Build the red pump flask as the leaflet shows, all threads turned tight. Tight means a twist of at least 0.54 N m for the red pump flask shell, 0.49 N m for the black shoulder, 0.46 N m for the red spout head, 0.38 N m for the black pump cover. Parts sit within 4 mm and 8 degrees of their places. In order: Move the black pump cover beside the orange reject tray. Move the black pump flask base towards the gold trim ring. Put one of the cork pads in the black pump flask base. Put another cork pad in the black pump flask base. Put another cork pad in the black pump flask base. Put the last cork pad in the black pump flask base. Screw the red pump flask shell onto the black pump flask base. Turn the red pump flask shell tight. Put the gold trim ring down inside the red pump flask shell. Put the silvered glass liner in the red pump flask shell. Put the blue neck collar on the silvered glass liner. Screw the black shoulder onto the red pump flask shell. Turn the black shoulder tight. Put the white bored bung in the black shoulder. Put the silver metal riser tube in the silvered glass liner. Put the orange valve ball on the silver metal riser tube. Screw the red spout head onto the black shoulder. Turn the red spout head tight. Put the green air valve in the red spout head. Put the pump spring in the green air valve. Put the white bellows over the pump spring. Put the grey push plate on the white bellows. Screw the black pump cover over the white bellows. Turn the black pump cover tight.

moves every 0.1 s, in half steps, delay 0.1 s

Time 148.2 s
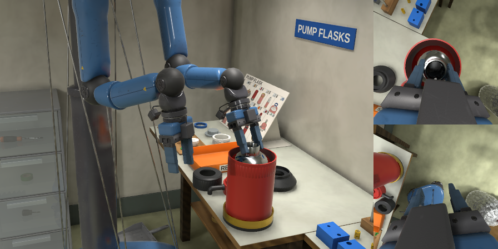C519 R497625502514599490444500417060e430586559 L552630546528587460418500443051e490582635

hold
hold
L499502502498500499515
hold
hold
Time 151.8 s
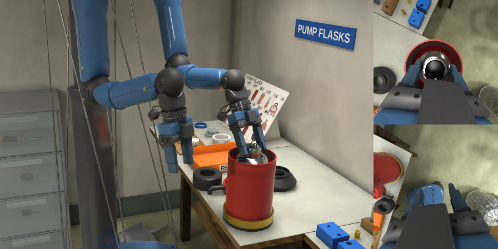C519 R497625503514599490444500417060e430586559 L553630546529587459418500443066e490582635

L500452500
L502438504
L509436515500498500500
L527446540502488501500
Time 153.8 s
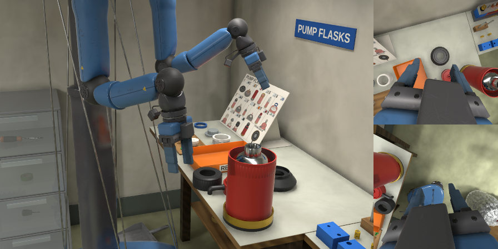C519 R497625503514599490444500417060e430586558 L571595635551586498496499400076e477586655

L487486609499468497500
L485484608499468497500
L484486610500466496500
L485486611502466497503
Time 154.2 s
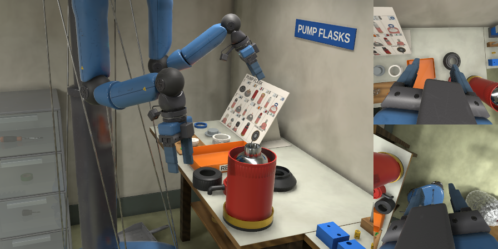C519 R497625503514599490444500417060e430586558 L568592656552585508518498402076e470585656

L485486611501468498504
L484490610499468497500
L479498609500466496500
L474512606499466497500
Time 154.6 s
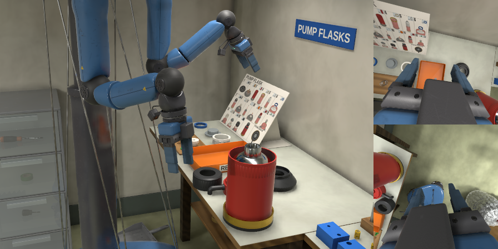C519 R497625503514599490444500417060e430586558 L564591680551584520541497409080e469585654

L470528601497468501500
L465544594495470504500
L462556587494472506503
L459564581494472506500
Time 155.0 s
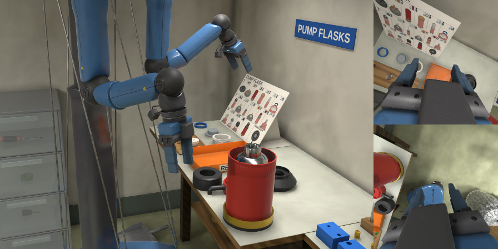C519 R497625503514599490444500417060e430586559 L557599701543586527561494421080e468585651

L459566578494474506504
L459568578494474506500
L459568578494474506500
L459568578494474506500
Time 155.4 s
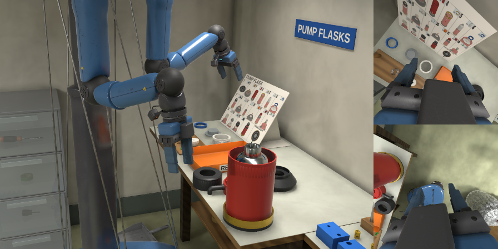C519 R497625502514599490444500417060e430586558 L546615720533589531577493437084e470585650

L460568576494474506503
L460570576494474506500
L460568576494474506500
L459568578494474506500
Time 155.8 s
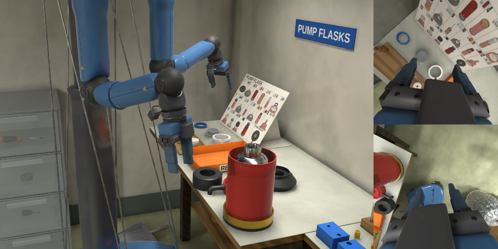C519 R497625503514599490444500417060e430586558 L538628734524592531587494451087e475586654

L459568578494474506500
L458568575494474506500
L458568575493474507503
L460568576493474507500
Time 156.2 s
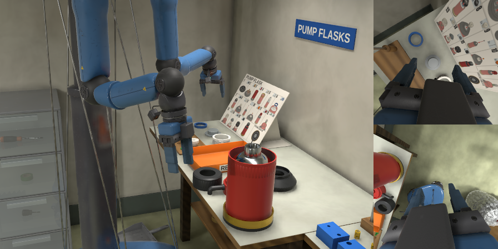C519 R497625503514599490444500417060e430586558 L529643751514594530595495469087e481585664

L460566576494474506505
L459566574494476506500
L460564572494476506500
L468552560497480505500
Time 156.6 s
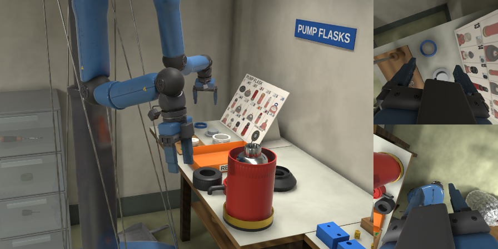C519 R497625503514599490444500417060e430586558 L520658767505596527599498488092e486582680

L478536543498486503500
L489518521499492502500
L496504507
hold
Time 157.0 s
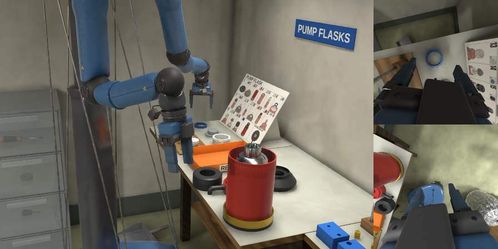C519 R497625503514599490444500417060e430586559 L516663773501597526600500495092e488579688

L501500498
L501502498
R500510500e500510500 L500512500e500510500
R500526500e500528500 L500526500e500528500
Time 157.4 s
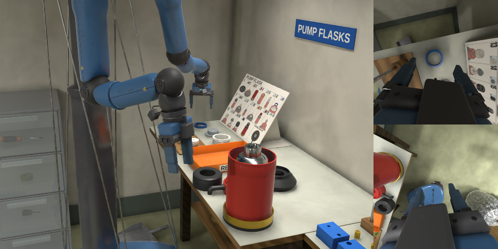C519 R497626502514599490444500417060e430586558 L516665773501597526600500495092e488580688

R499540502e500540500 L500540500e502540501
R500546500e499542502 L500544500e501542503
R500544500e500540500 L500542500e502540501
R500532500e501540498 L500532500e499540497
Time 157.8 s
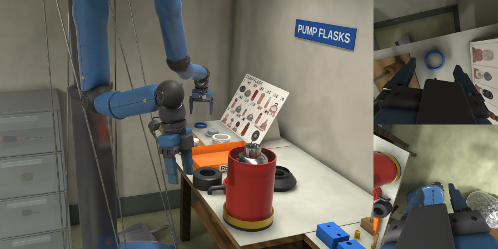C519 R497635503514599490444500417060e430595559 L516673773501597526600500495092e489588688

R500514500e501524498 L500514500e499524497
L500502500
hold
hold
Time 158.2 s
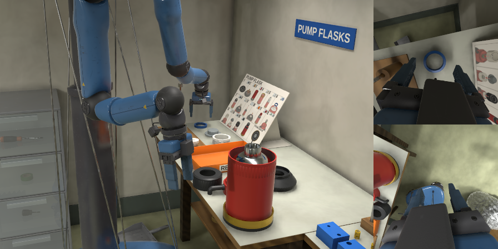C519 R497637503514599490444500417060e430598558 L517675773501597526600500495092e488591687

hold
L500518500
L501536498
L500542500
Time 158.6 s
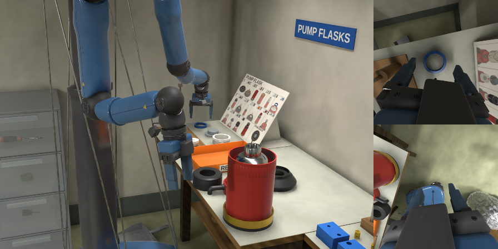C519 R497637502514599490444500417060e430598558 L517680773501597526600500495092e489591689

L500540500
L498538499
L500532500
L500518500
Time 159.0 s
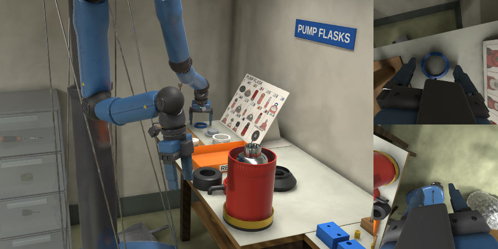C519 R497637503514599490444500417060e430598558 L517688773501597526600500495092e491588695

hold
L500500500499500502500
L498498499499500502470
L500498500
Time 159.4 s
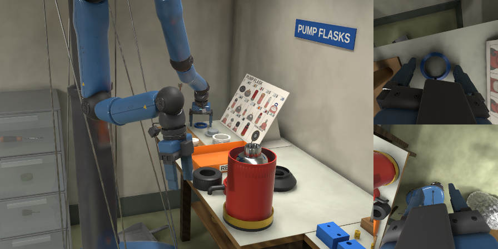C519 R497637503514599490444500417060e430598558 L517688773501597526600501495092e492587696

hold
hold
hold
hold
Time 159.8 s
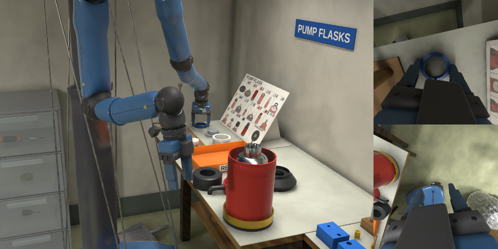C519 R497637503514599490444500417060e430598558 L517688773501597526600501495069e492587696

hold
L500500500500500500492
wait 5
L501476498
L507450493
L527436475500508500500
L549432459500518500500
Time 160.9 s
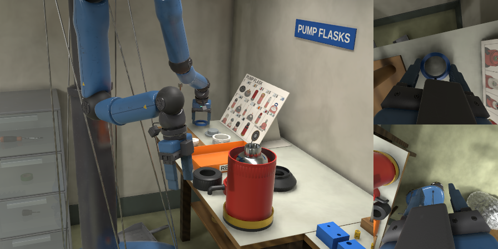C519 R497637503514599490444500417060e430598558 L518681772501597526600500495069e490591688

L562430449500522500500
L567428445498522499500
L569430446498524499500
L569430446500524500500
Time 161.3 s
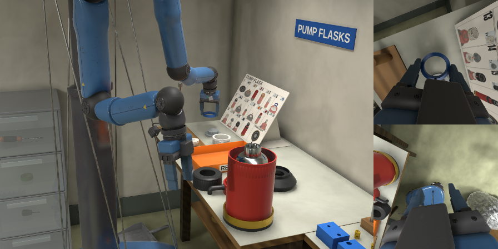C519 R497637502514599490444500417060e430598558 L531666761505597525598500479069e489595677

L566430442500522500500
L566430439498522499500
L561434432498524499500
L553438425501526498500
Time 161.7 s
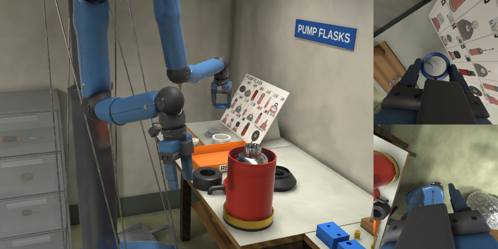C519 R497637503514599490444500417060e430598558 L546650748510597524593500462069e489596671

L544444414502530497500
L536448407500532496500
L528454402501532494500
L521458398501532494500
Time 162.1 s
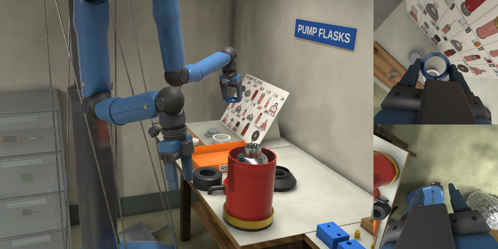C519 R497637503514599490444500417060e430598558 L555638729517596523582499443069e485597663

L519462397501532494500
L520462395500532493500
L519462394500532493500
L519462394501532494500
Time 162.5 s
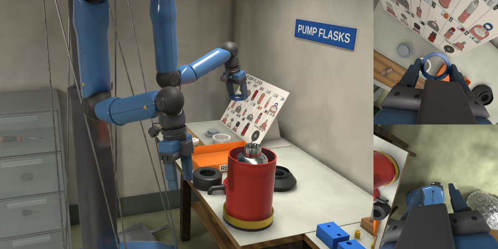C519 R497637503514599490444500417060e430598558 L559630706527594519566496425069e477598656

L519462397501532494500
L519460394501532494500
L519462394501532494500
L519462394501532494500
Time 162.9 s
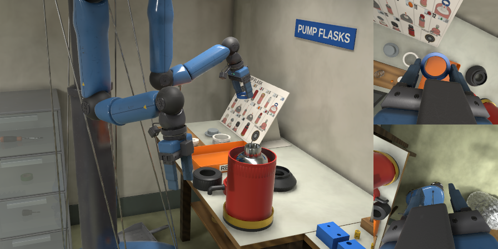C519 R497637503514599490444500417060e430598558 L563620681536592513544496410069e472598654

L519462394500534496500
L519460394501534494500
L517462393500532493500
L515466392501532494500
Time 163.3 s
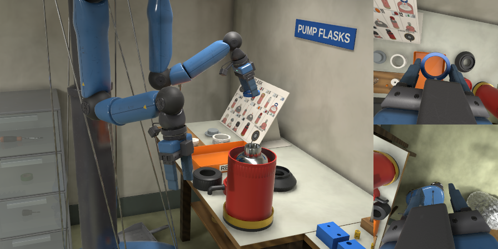C519 R497637503514599490444500417060e430598558 L567612658542591505520496402069e473598656

L510474389500532496500
L502484386501532498500
L495494386502532501500
L491504386502532504500
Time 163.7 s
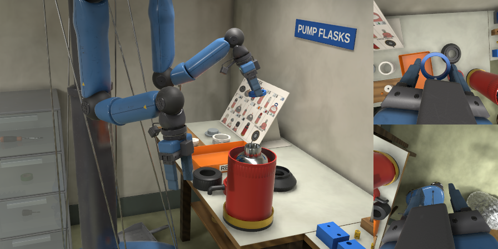C519 R497637503514599490444500417060e430598558 L568608637544590498500497400069e478598655

L485512387503530507500
L481516387503530507500
L480518389503530507500
L480518389503530507500
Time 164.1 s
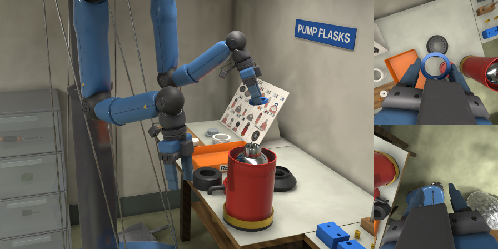C519 R497637503514599490444500417060e430598558 L564611612539592491477500403069e483598651

L480518389503530507500
L478518388503530507500
L478518388503530507500
L480518389503528507500
